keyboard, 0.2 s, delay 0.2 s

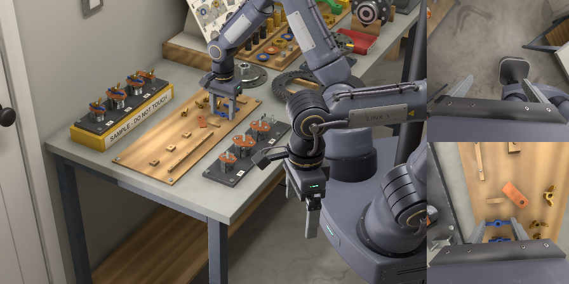R 12 1181 1829, 0 100 0, -84 0 54, 55. L 156 901 1040, 0 100 0, -21 0 98, 110. Base. Camera 1210, -1 58 82, 100 1 0

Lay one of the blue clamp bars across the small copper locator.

R> r16 s1 x10
